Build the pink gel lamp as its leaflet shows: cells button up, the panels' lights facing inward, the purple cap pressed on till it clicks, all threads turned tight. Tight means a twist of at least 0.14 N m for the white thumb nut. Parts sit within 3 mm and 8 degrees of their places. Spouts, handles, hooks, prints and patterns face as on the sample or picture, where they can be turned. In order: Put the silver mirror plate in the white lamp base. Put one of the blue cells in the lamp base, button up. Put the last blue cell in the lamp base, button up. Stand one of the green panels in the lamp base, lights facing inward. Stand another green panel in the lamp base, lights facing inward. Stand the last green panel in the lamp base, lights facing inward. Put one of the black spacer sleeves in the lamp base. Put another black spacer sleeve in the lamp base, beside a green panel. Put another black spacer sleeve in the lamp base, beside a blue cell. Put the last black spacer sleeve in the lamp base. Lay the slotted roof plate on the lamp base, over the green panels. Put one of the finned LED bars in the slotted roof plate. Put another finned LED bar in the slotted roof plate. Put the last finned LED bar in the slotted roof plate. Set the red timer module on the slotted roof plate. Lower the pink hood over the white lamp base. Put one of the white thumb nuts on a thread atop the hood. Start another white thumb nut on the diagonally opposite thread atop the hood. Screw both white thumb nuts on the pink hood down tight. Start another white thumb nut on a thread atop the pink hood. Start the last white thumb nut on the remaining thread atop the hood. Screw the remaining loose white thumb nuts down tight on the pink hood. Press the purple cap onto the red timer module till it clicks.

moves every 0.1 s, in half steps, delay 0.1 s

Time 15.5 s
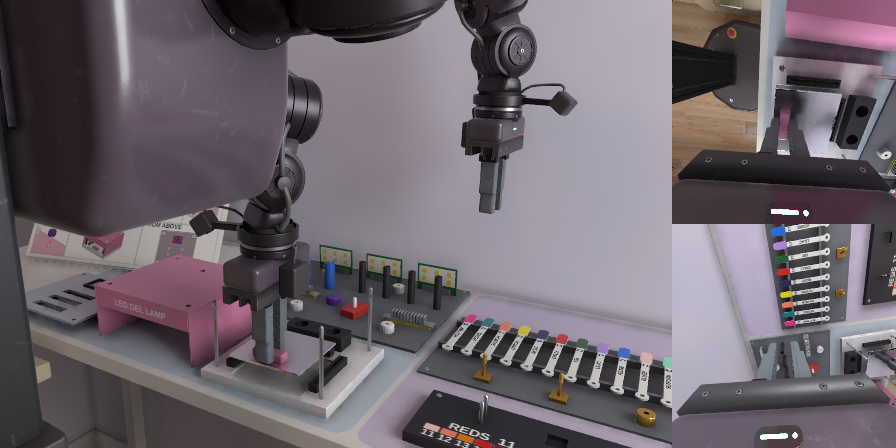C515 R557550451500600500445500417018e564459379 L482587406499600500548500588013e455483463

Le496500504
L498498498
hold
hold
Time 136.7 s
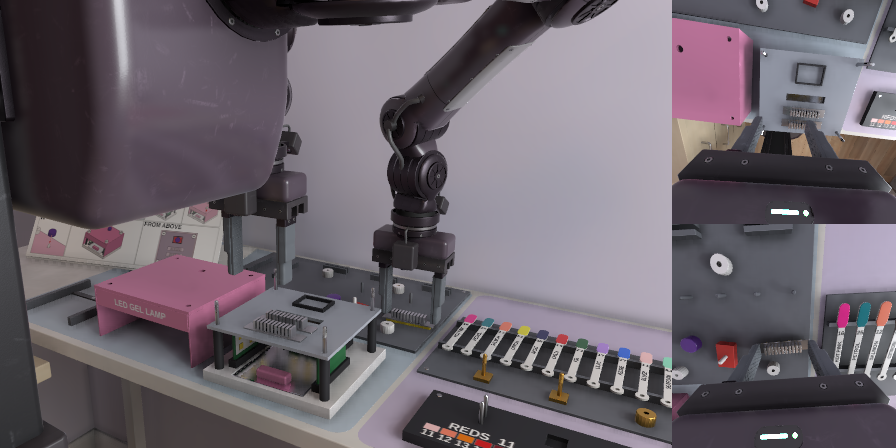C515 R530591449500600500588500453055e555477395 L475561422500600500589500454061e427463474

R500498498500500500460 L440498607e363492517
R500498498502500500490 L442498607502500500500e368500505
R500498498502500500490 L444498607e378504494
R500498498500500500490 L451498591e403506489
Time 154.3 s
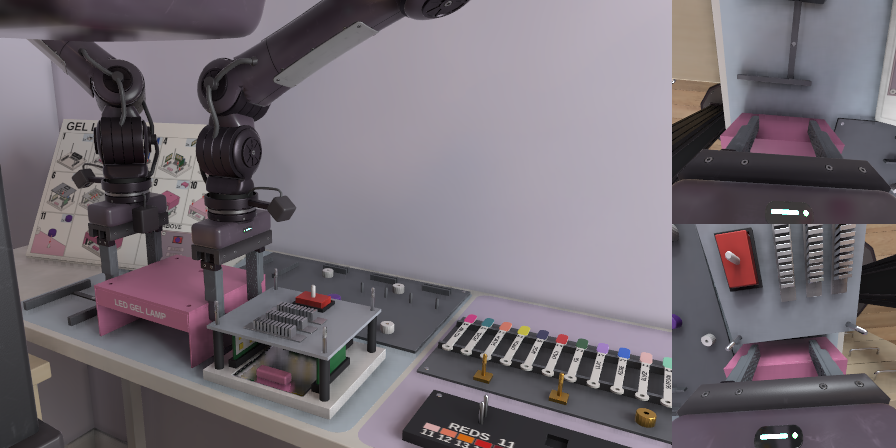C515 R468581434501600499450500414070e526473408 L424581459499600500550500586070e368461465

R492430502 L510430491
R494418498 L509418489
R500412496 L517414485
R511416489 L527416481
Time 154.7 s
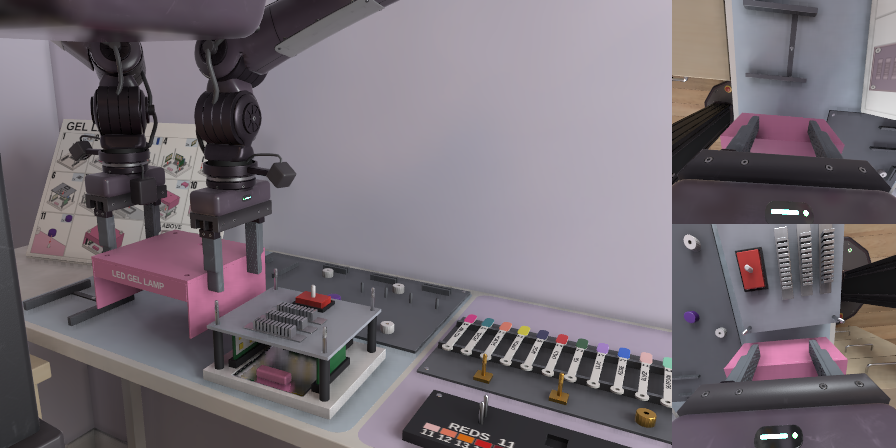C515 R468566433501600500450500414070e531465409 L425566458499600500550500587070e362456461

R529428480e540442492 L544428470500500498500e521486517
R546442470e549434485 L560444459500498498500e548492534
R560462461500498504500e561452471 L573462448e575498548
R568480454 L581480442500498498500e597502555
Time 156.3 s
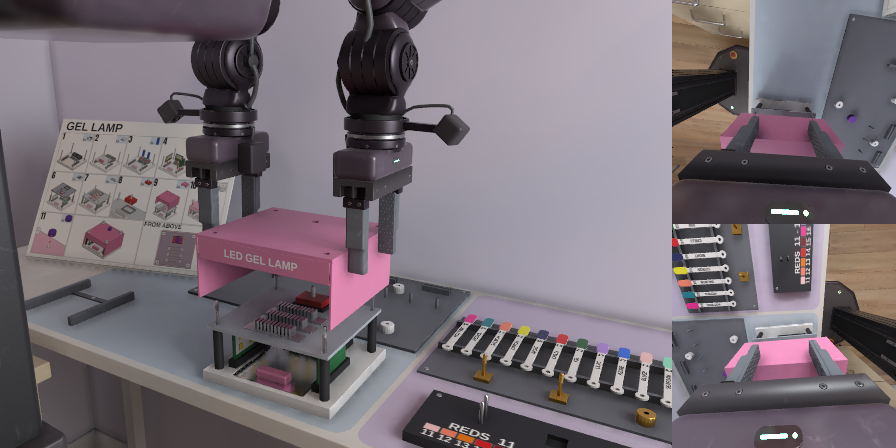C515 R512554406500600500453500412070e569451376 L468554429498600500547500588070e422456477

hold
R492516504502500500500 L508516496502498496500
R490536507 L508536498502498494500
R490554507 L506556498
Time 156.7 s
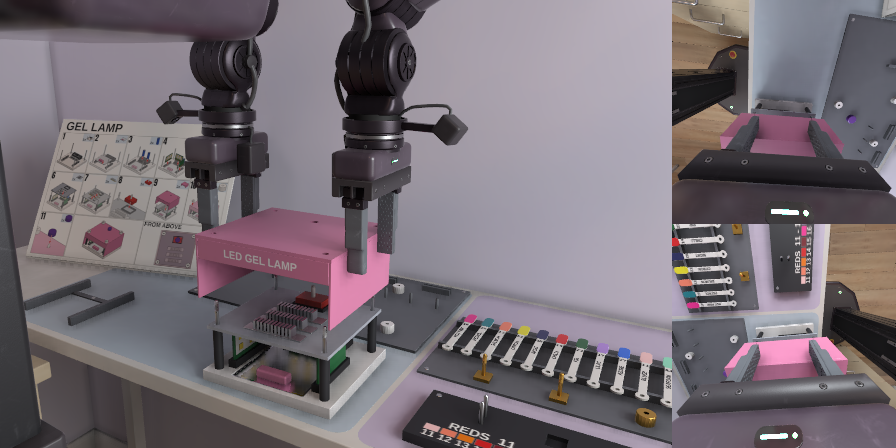C515 R512556406501600500453501412070e569454377 L467556429499600501547499588070e421458477

R490564507 L506566498
R490562505 L508562496e512532491
R490550503 L508548496
R490536503 L508534496
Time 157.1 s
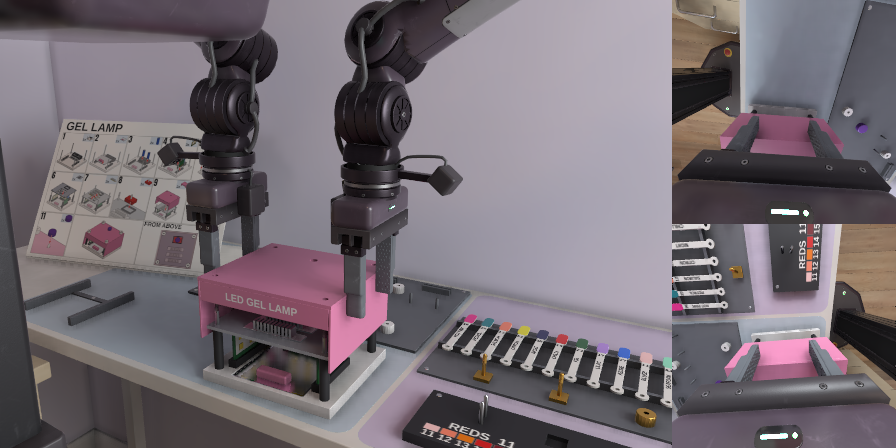C515 R512568407501600500453500412070e567460379 L467569430500600501547499588070e422464476

R490524503 L506524494
R490512503 L508512496
hold
hold
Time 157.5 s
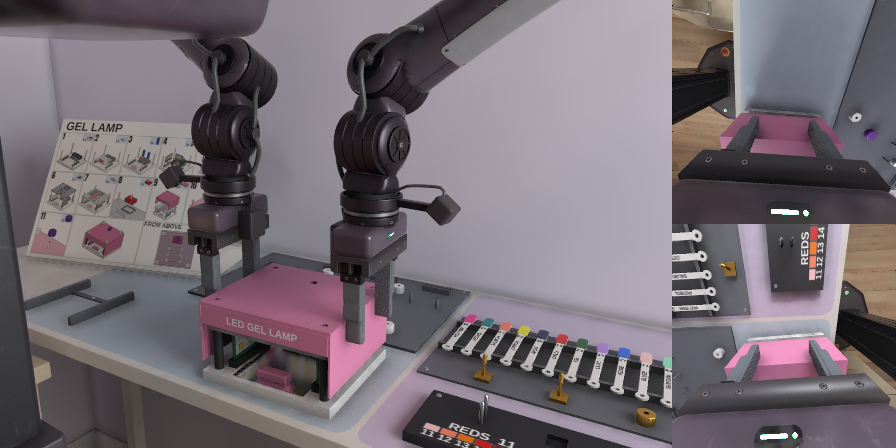C515 R512575406501600500453501412070e566464379 L467575430500600501547499588070e423468475

hold
R490506505 L508506496
R490514503 L508514496
R492510502 L506510496
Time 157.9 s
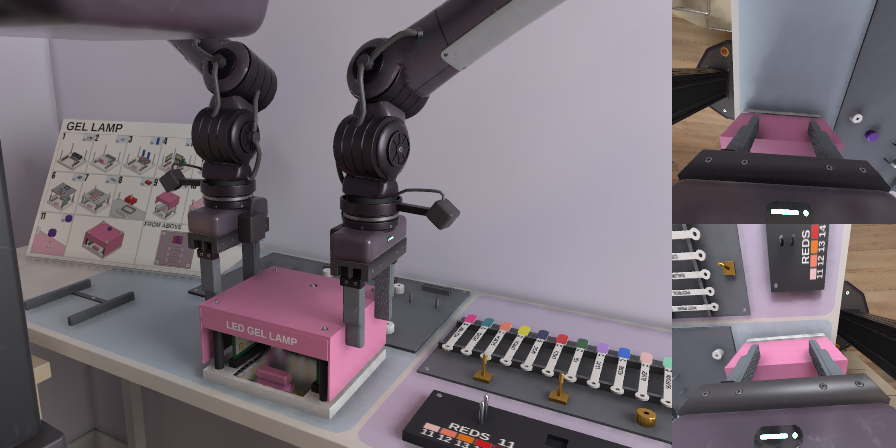C515 R512577406501600500453501412070e566465379 L467577430500600501547499588070e423469475

R494502500 L504502498
R498498498 L500498500
R504498496 L494496500
hold
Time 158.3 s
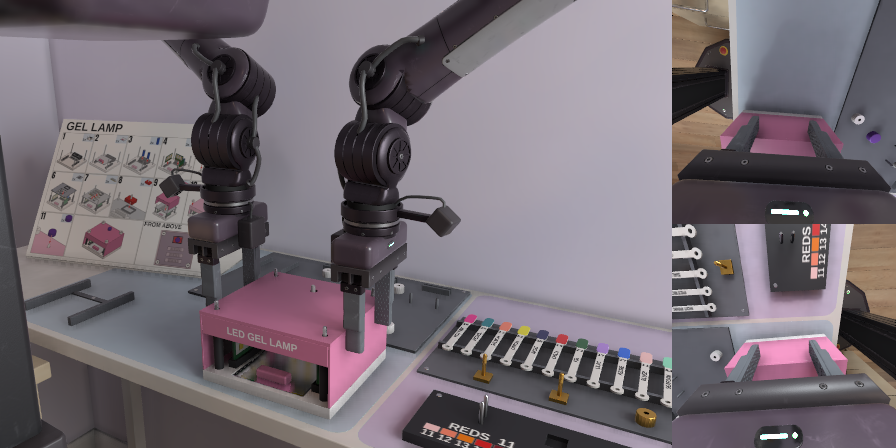C515 R512578406501600500453501412070e566466378 L467577430501600501546499589070e422469475

hold
R500498498 L498500500
hold
R498494498 L500494500
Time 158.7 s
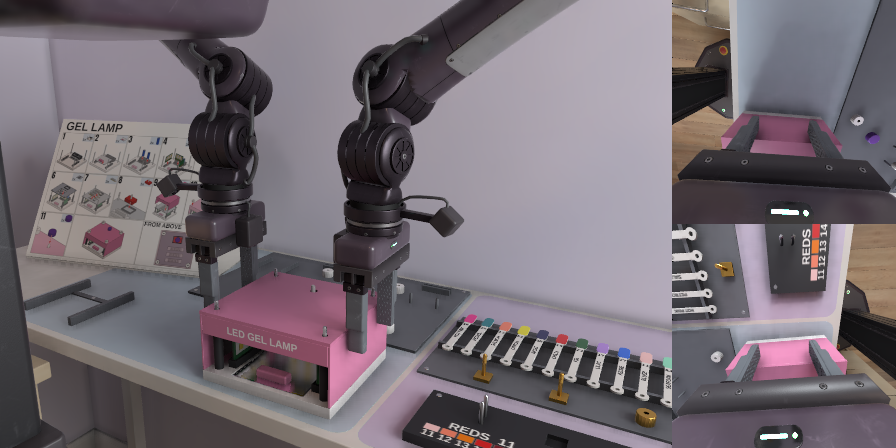C515 R512577406500600500453501412070e566465378 L467577430501600501546499589070e421469475

R498476498e502482504 L500466498
R500458498 L498438498
R500454498 L498432498
R498460498 L498440498e496462508
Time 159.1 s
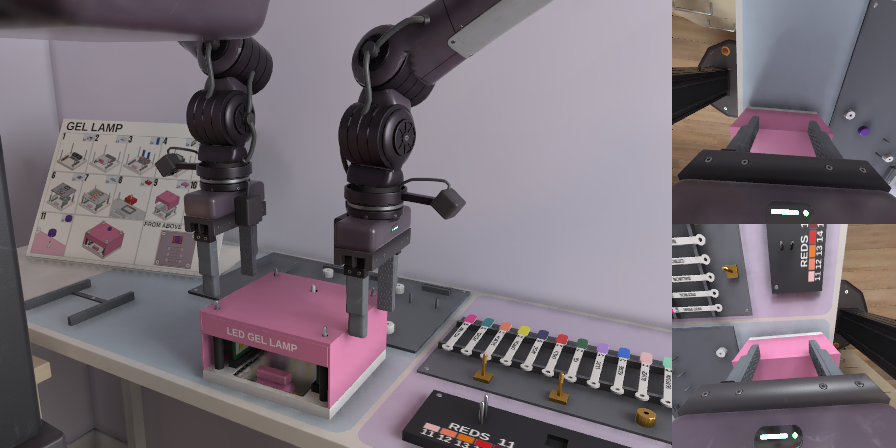C515 R512570406500600501453501412070e568461377 L467567430501600501546498589070e420464476

R498476498 L498464498
L500488500
R500500500
hold
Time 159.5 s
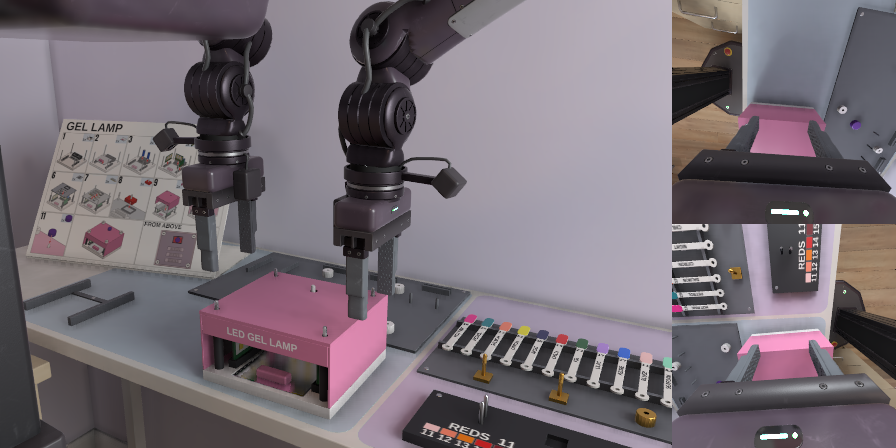C515 R512567406500600500453501412070e568459377 L467562430501600501546499589070e420460477

hold
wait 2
L496500498
hold
hold
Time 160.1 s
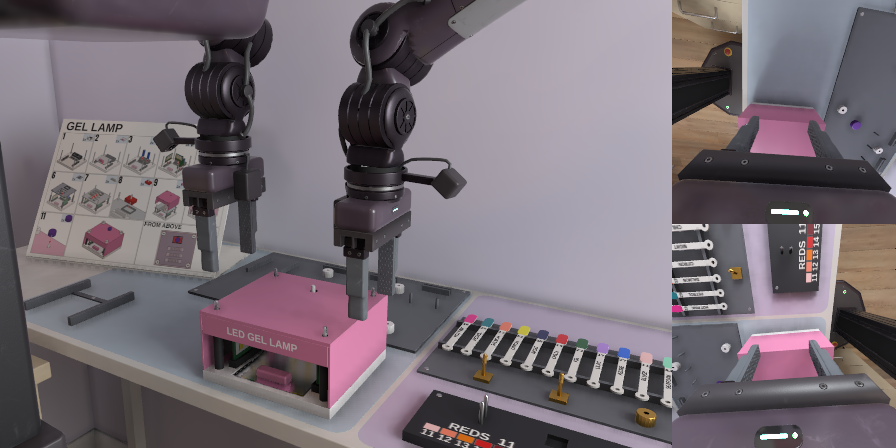C515 R512567406500600500453501412070e568459377 L466563430501600501546499589070e419460477

hold
B501496496
B502484486
B503471474
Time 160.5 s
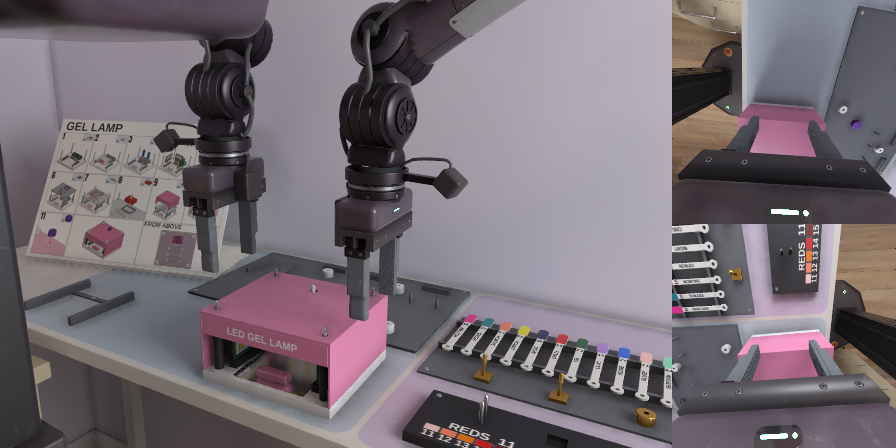C515 R513567405501600500452501412070e569459377 L467563430502600501547499588070e420460477

L510498491 B503464467
B503468470
B502481483
hold
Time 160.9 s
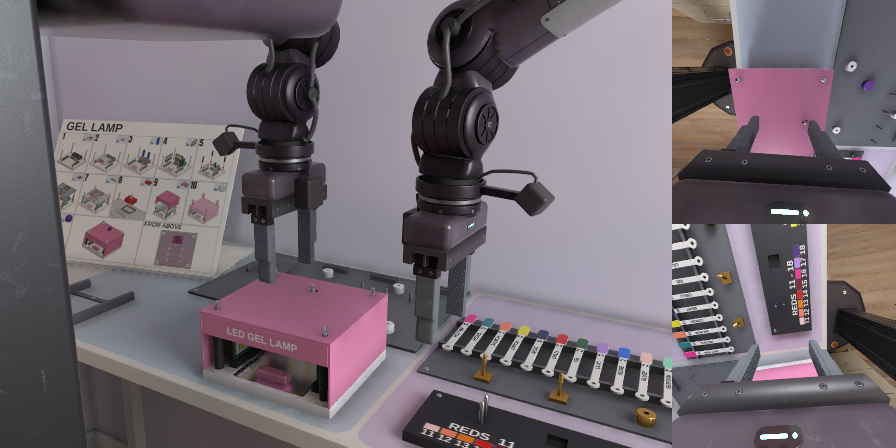C515 R532568391500600501444500417070e582459359 L489562419501600501555499584070e443460472

hold
hold
hold
hold
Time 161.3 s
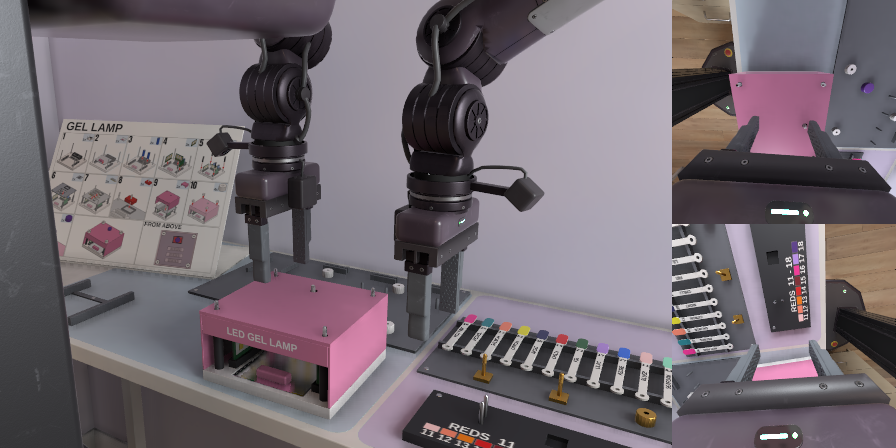C515 R528567393501600500445501416070e582459359 L484563422502600500554499584070e443460472

R511502489502500500500
hold
R496498500
hold
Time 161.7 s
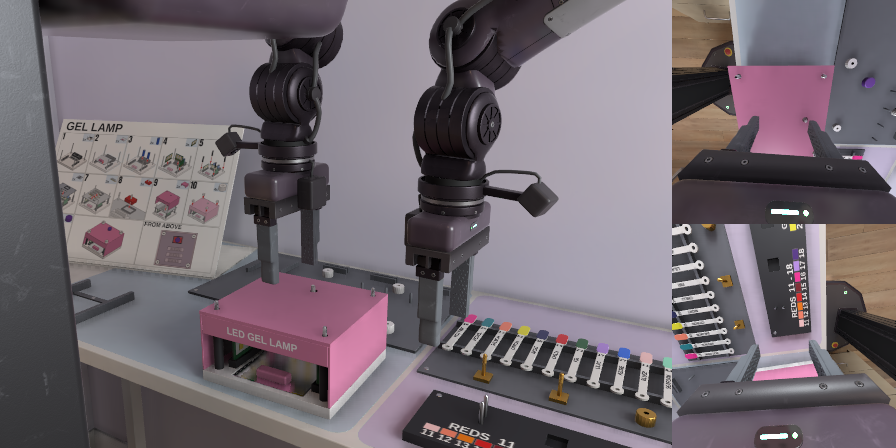C515 R531568392501600501445501417070e583459358 L487562420501600501555499584070e445460472

L494500502500500500463
R499492490 L499498518500508500500
R507478478 L500496544500518500500
R512472459 L500498578500530500500
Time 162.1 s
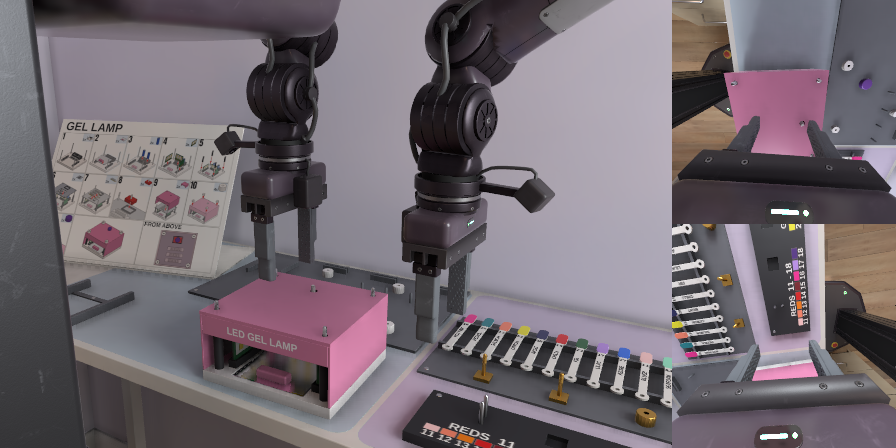C515 R530566391501600501445501417070e583459357 L486562424501600501558499581060e443460472

R515472441498500500500 L498498606500542500500
R515478441 L496506618500548500500e448466507
R512488455 L496520618500552500500e460480504
R509496472500500502500 L499546604500552500500e476520499
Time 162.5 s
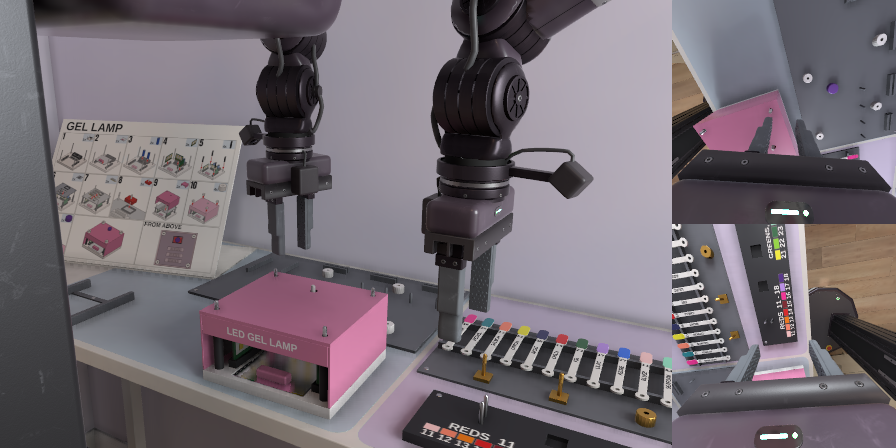C515 R534561379501600500445501417070e588454344 L486564450501600500584499555033e429453474

L498578580500550500500e500546496
L499584550500542500500e512556493
L499570522502528500500
L498544502502516500500
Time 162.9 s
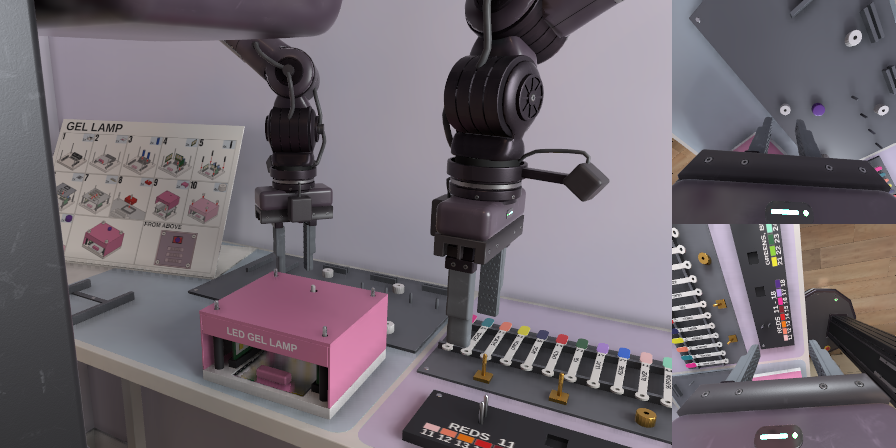C515 R535561378500600500445500417070e588454342 L486581463500600499596500528033e430462473

L498516496
hold
hold
hold
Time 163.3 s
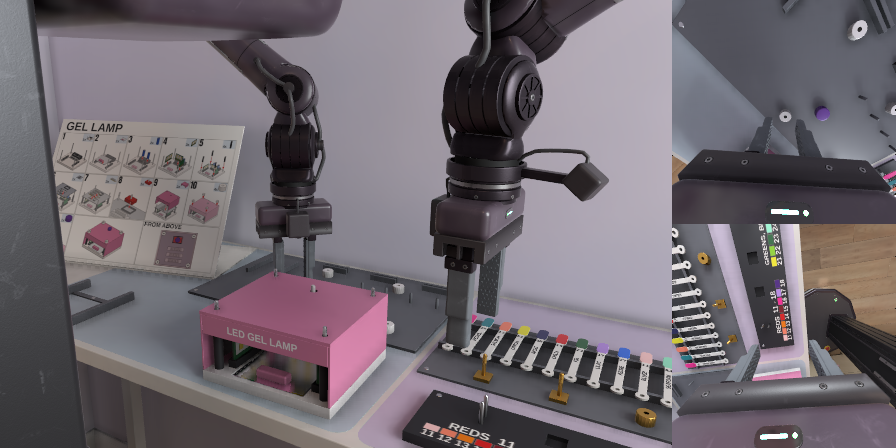C515 R535561378500600500445500417070e588454342 L485583463500600500597500525033e430464473

hold
hold
L502498498
hold
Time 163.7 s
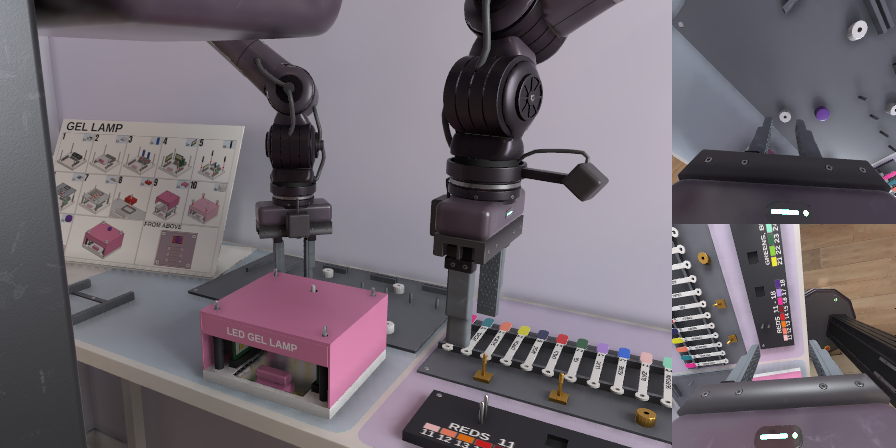C515 R535561378500600500445500417070e588454342 L486583463500600500597500525033e430464473

hold
L500502500
L500520498
L502540496
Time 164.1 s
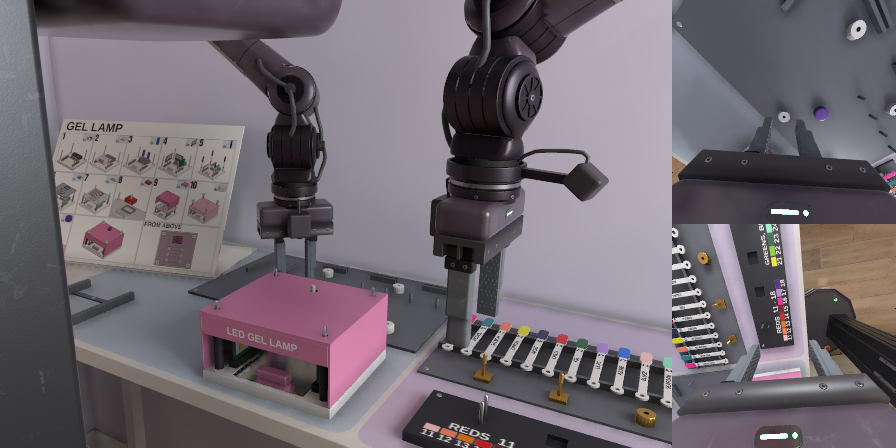C515 R535561378500600500445500417070e588454342 L486584463500600500597500525033e431464473

L502544498
L500536498500500500467
L498520498
hold
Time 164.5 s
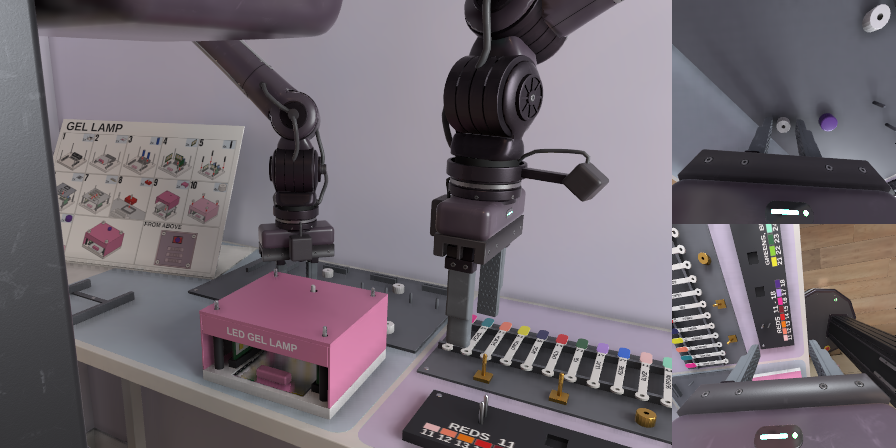C515 R535561378500600500445500417070e588454342 L486593463500600500597500525033e434469471

hold
L498498498
hold
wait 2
L507470486
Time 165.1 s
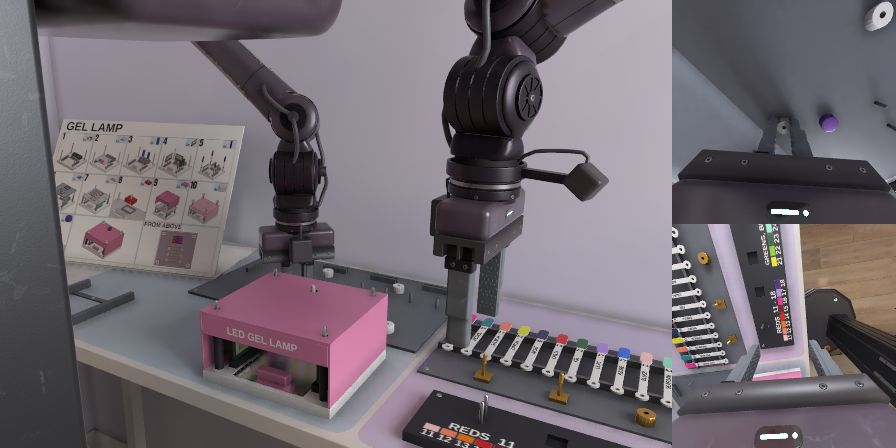C515 R535561378500600500445500417070e588454342 L486593463500600500597500525018e434470471

L518440469
L535420448500498500500
L546412427e534468502
L558418415500498500500e554472497
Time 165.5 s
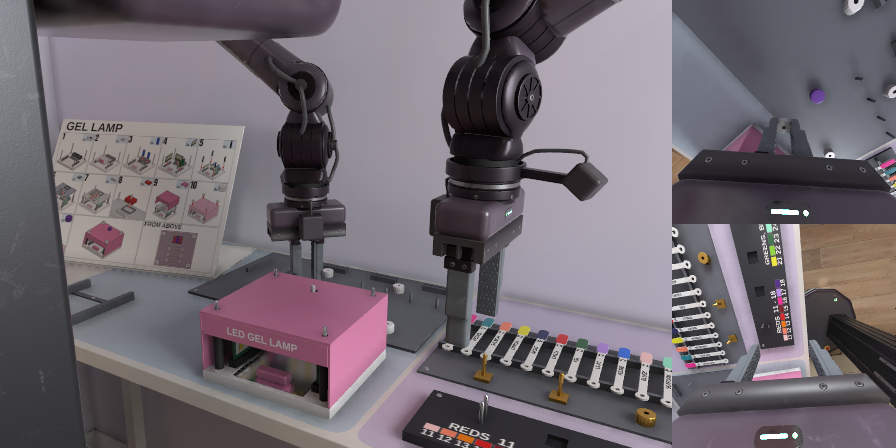C515 R534561378500600500445500417070e588454342 L492580454501600500597499526018e435466472

L563432407500496500500e569488488
L567452400498496500500e583502478
L565468400e589508469
L552486417498498500500
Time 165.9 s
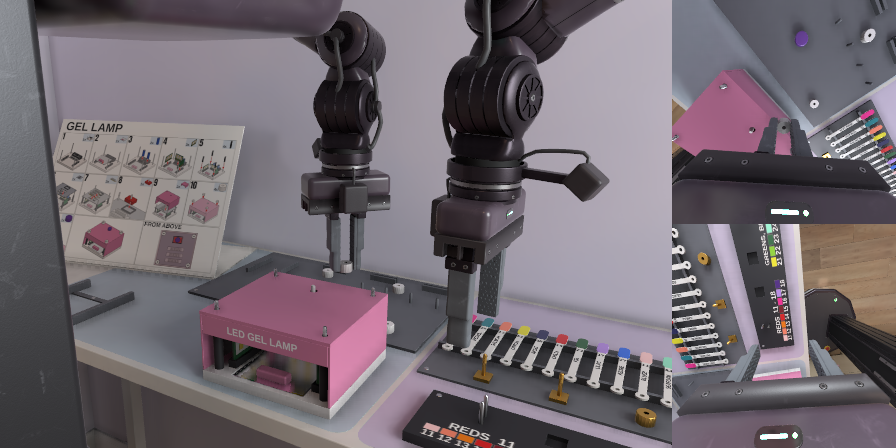C515 R535561378500600500445500417070e588454342 L509566431501600499596500528018e454462468

L535498442
L519502471
hold
hold
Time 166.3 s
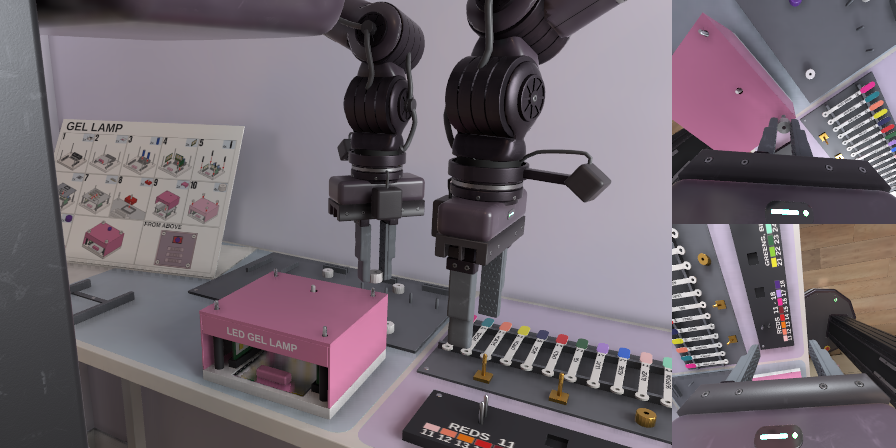C515 R535561377500600500445500417070e588454342 L514566424500600499596500529018e461465465

hold
hold
hold
hold
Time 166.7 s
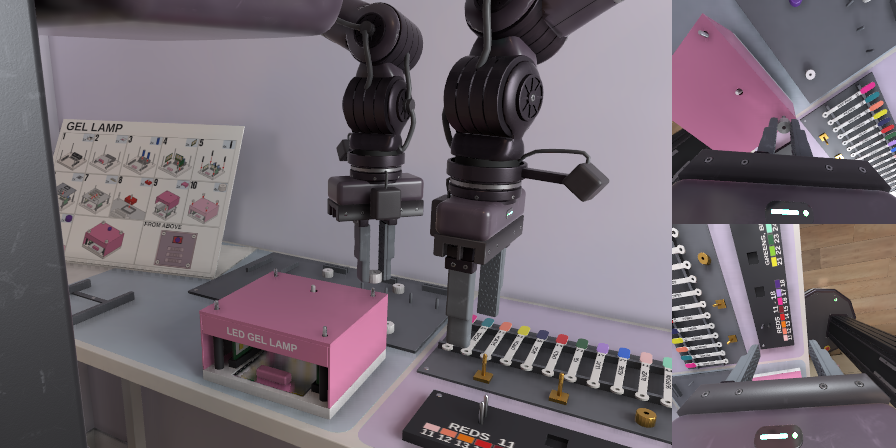C515 R535561378500600500445500417070e588454342 L514566424501600498596500529018e460465465

L496498500
hold
hold
hold
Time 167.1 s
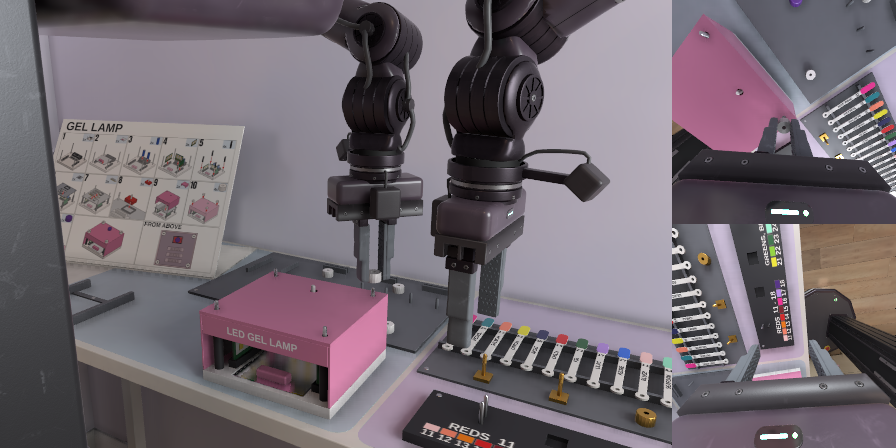C515 R535561378500600500445500417070e588454342 L514566424501600498596500529018e460465465

hold
L498502500
L498506500498498500500
L498508498
L498510498
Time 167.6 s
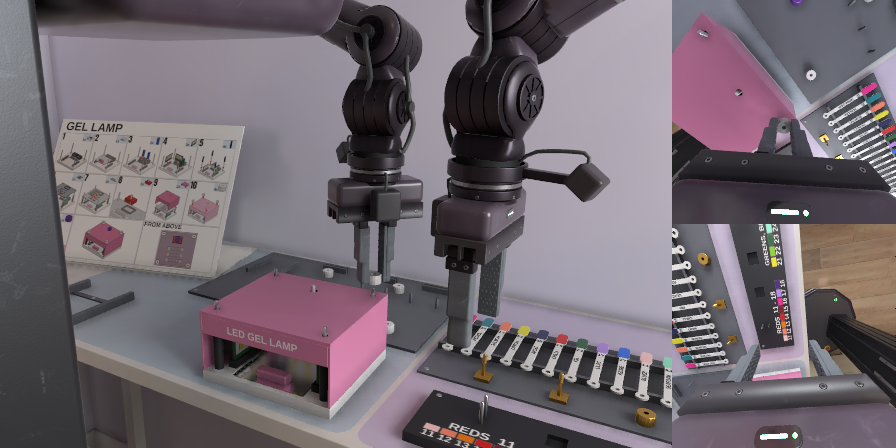C515 R535561378500600500445500417070e588454342 L514567424500600498595500530018e460465465

L496510498
L496510500
L498510500
L498510500
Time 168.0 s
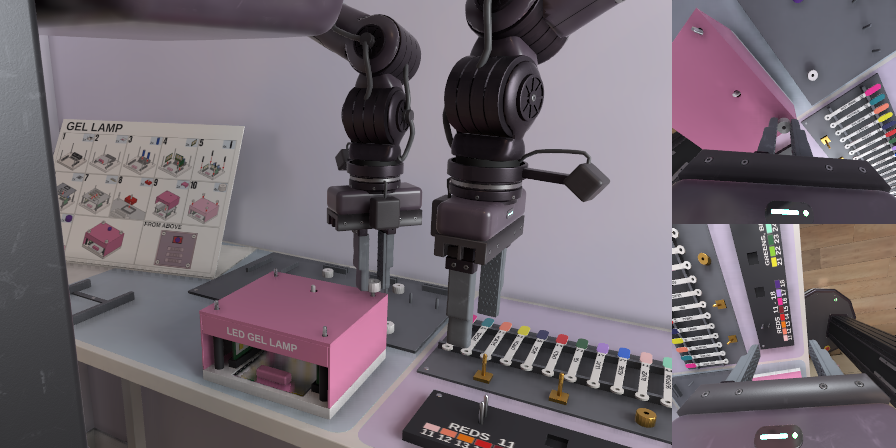C515 R535561378500600500445500417070e588454342 L513570424500600498595500530018e460467465

hold
hold
L498498498
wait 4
L498498498500500500510
L498498498500500498509
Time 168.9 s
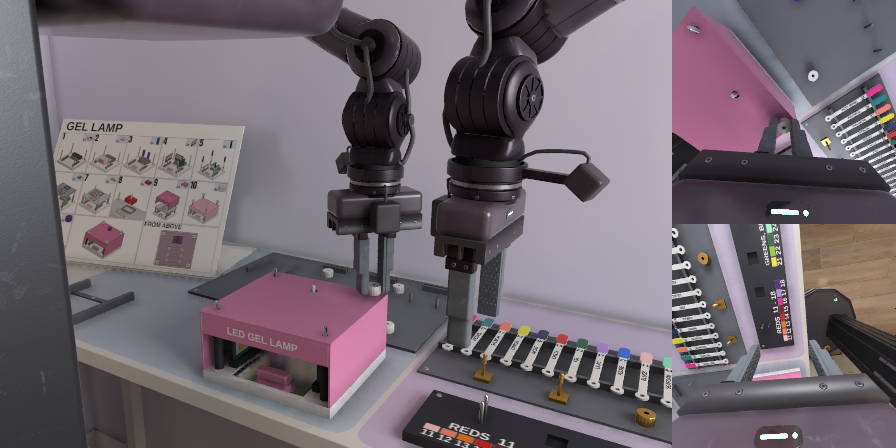C515 R535561378500600500445500417070e588454342 L514570424500600498595500530018e460467464

hold
hold
L498500500500500500505
L500484506500498500500
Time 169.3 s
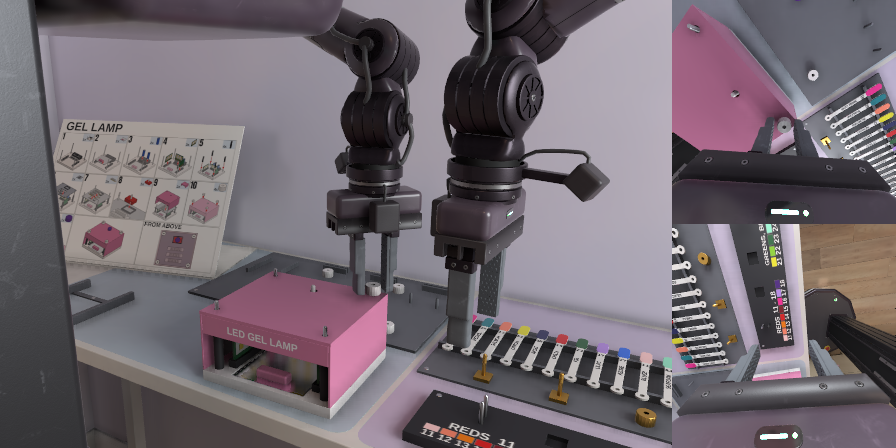C515 R535561378500600500445500417070e588454342 L514570424501600498595500530027e460467465

L503460514500492500500
L510458546500470500500
L523480587500444500500
L528496615500428502500
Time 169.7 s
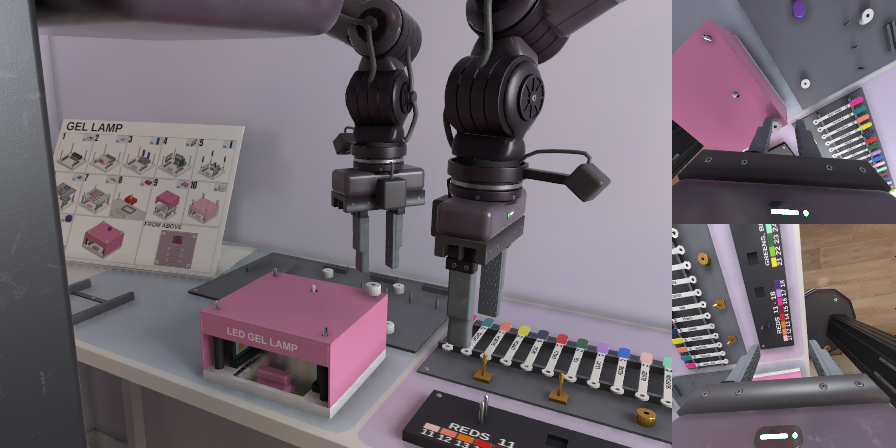C515 R535561377500600500445500417070e588454342 L517564434502600498586500551033e456464467

L530500623502424502500
L532500620502422500500e504504498
L532498618502422500500e516504493
L532496618502422500500e527502489
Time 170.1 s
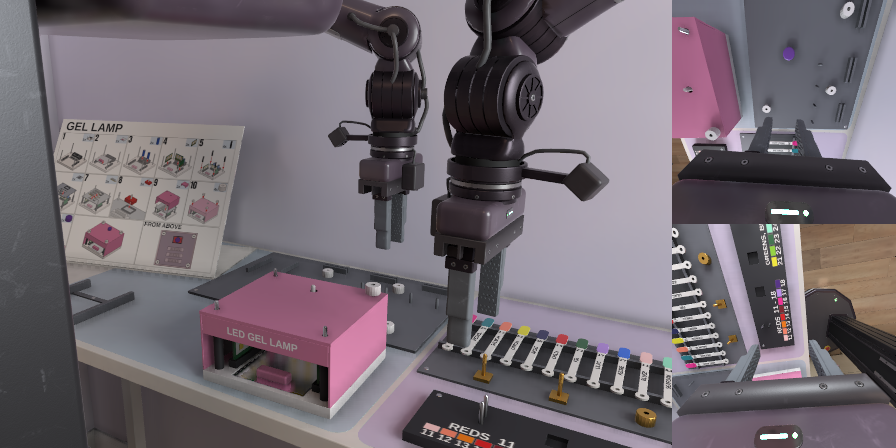C515 R535561378500600500445500417070e588454342 L524564461501600499543500590033e456465467

L530500619500424502500e543508478
L525530591500442500500
L512576547502470500500
L501592514502490500500
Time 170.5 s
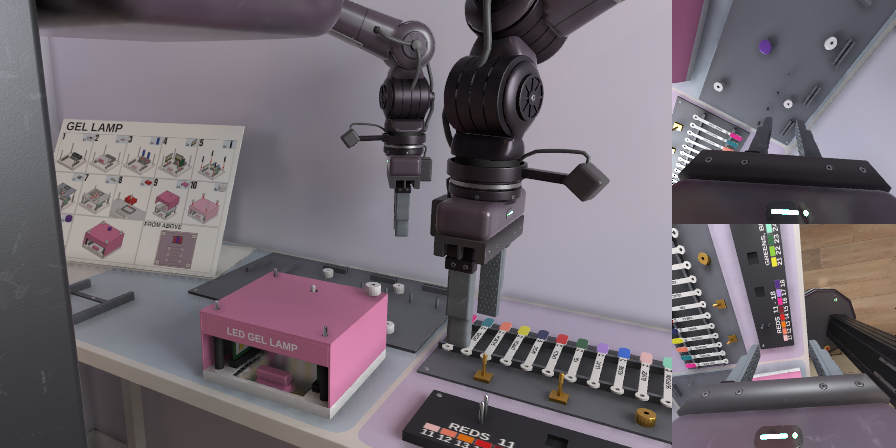C515 R535561378500600500445500417070e588454342 L529569480500600499503501600033e462467463

L498576500
L496546498
L496518496
hold
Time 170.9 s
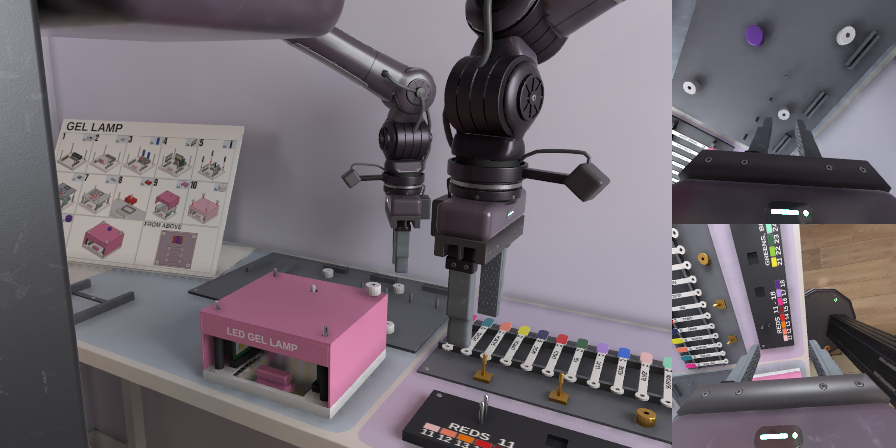C515 R535561378500600500445500417070e588454342 L529583481500600499500501600033e469477456

hold
hold
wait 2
L496496498
hold
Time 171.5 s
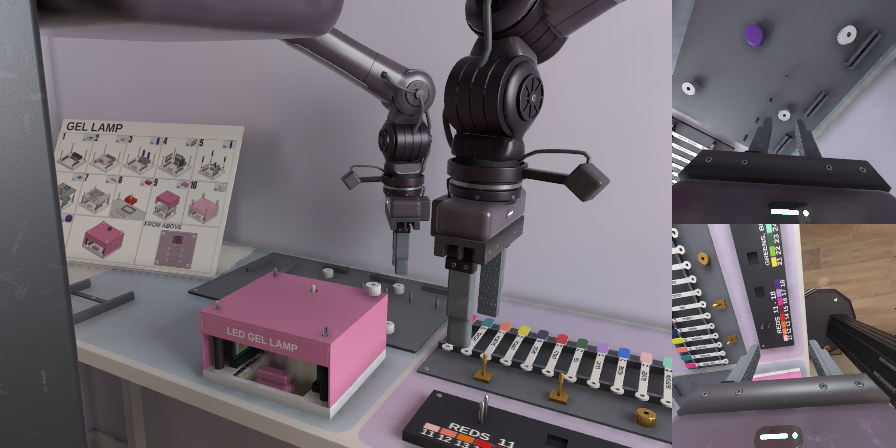C515 R535561378500600500445500417070e588454342 L529583481500600500501500600033e469477456

hold
L496502498
L496520498
L496540498
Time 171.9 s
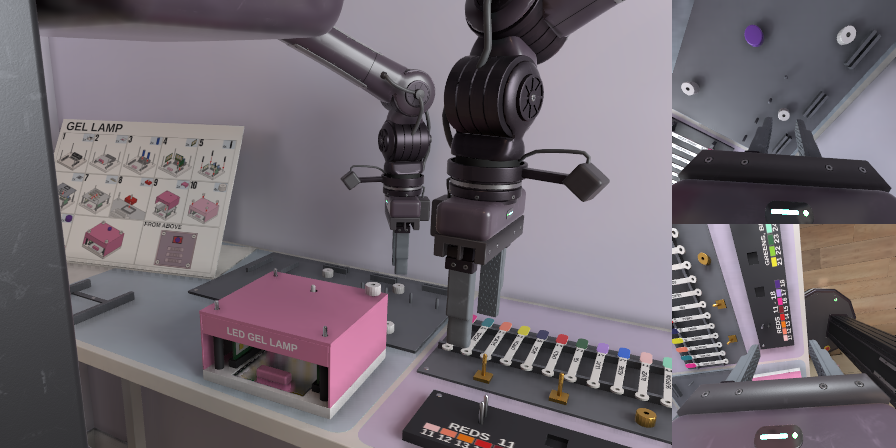C515 R535561378500600500445500417070e588454342 L529584481500600500501500600033e469477456

L496544496
L496536496500500500467
L496518496
L496500496502500500500
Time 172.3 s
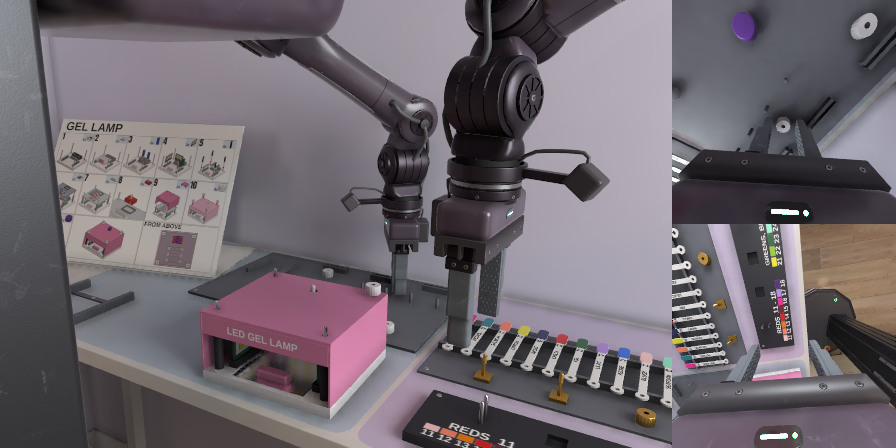C515 R535561378500600500445500417070e588454342 L529593481500600499501501600033e478484443

hold
hold
hold
hold
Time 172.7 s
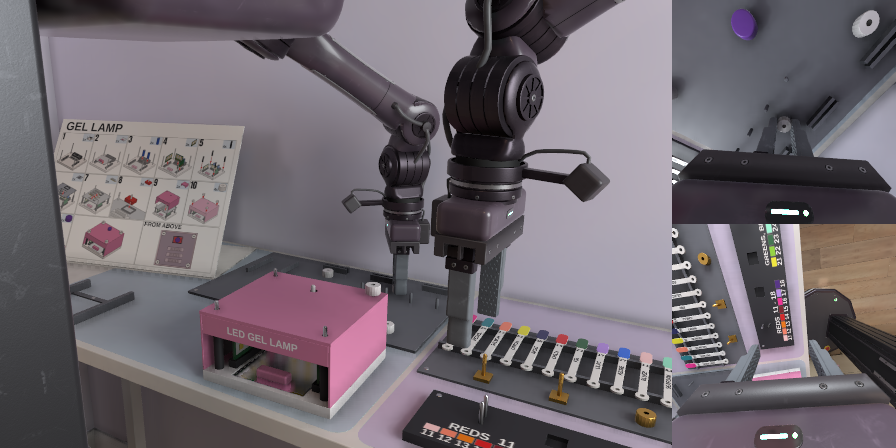C515 R535561378500600500445500417070e588454342 L529593481500600500501500600019e477484444

L494496496
hold
hold
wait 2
L492470494500498500500
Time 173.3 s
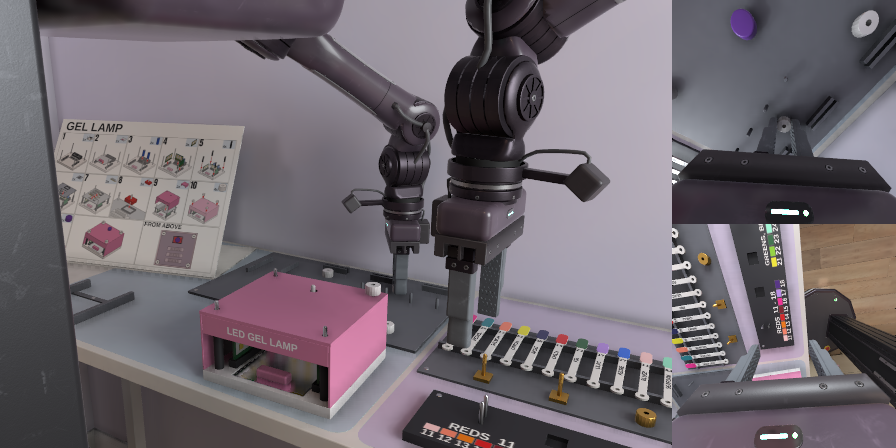C515 R535561378500600500445500417070e588454342 L529593481500600500501500600019e478484443

L490442493500494500500
L483418489500492498500
L475412477498488500500
L466410468498486500500
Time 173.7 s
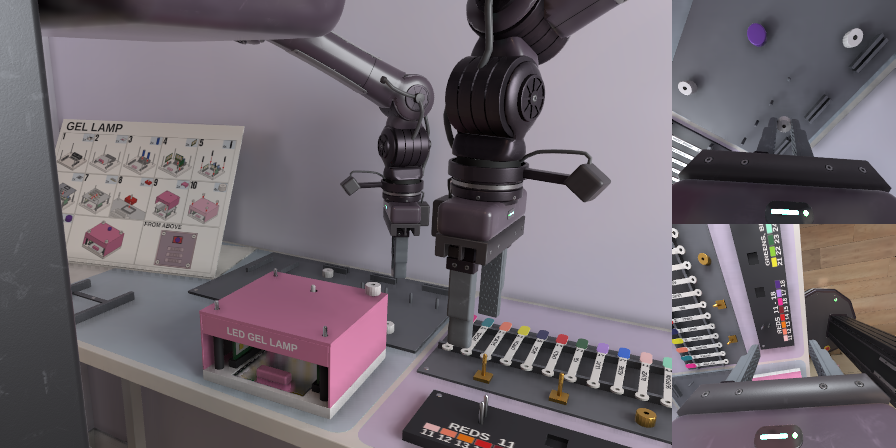C515 R535561378500600500445500417070e588454342 L528583480500600500497500600019e466478457

L451428448500484500500
L436444431500482500500e424484536
L424466418498480500500e427490526
L413484410498480502500e435488519
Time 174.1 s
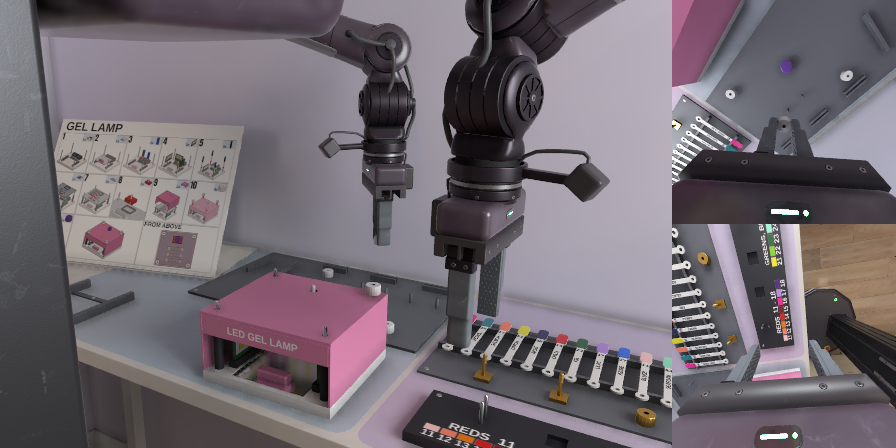C515 R535561378500600500445500417070e588454342 L516566468501600501483499599019e444472469

L409498407498482502500e441488515
L411500405498482500500e444498509
L411500403498480500500e446510503
L409500405500480502500e452516499
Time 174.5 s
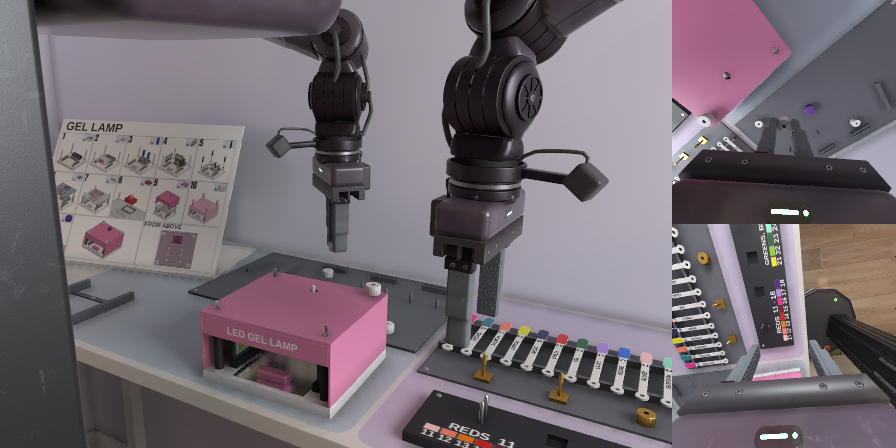C515 R535561378500600500445500417070e588454342 L497565447501600500469500595019e431471471

L409502407500482502500e458516496
L413500406498482500500e464516494
L413500406498482500500e470518492
L415500410500482500500e475522489
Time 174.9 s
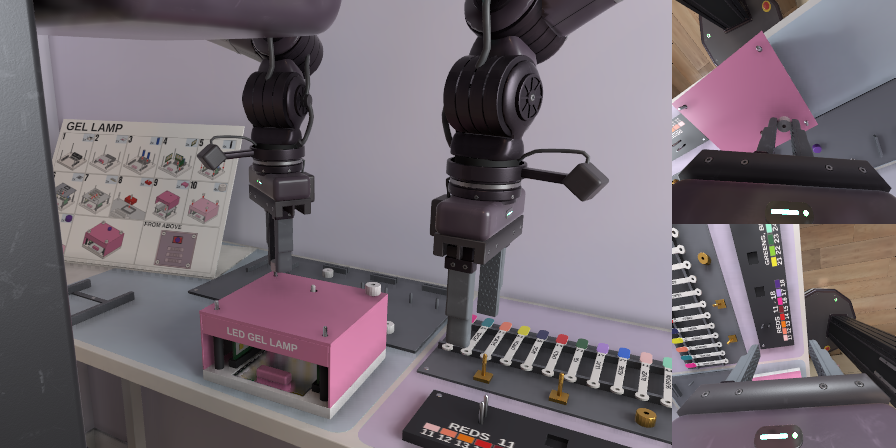C515 R535561378500600500445500417070e588454342 L481565429500600500457500590019e424474470

L432502427500486500500e483522491
L453504450500490500500
L477504475
L491502490
